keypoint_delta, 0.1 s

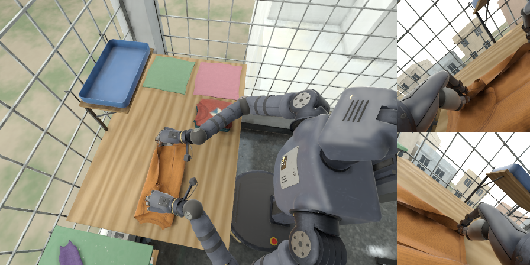R -203 905 404, -48 87 9, -86 -49 16, 0, tips 15 43 125, 23 50 126, 8 52 127, -12 47 121, -27 48 110. L -208 893 147, -44 89 12, 86 46 -23, 0, tips 15 -39 125, 23 -52 126, 3 -49 125, -13 -47 122, -28 -49 109. Base. Camera 934, -2 89 46, 100 2 0

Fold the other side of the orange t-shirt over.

R500500500t505535482i496480490m497487493r500500500l500500500 L504505499498498502498498502t504466482i496522489m502508495r500500500l500500500 B500500500
